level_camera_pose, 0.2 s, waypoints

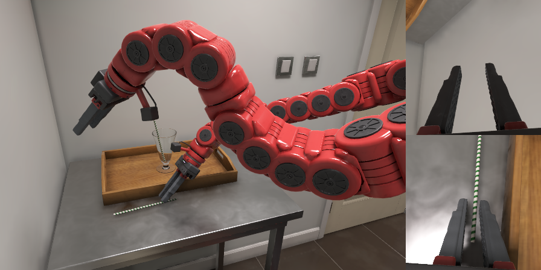R -115 521 712, -60 74 -31, -41 5 91, 16. L -243 214 538, -66 71 26, -37 0 -93, 32. Camera 548, 1 40 92, 100 -1 0
R471630428440574469459505591016 L439554385434571526463500407032

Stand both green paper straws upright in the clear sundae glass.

R470633428440574470459504591016
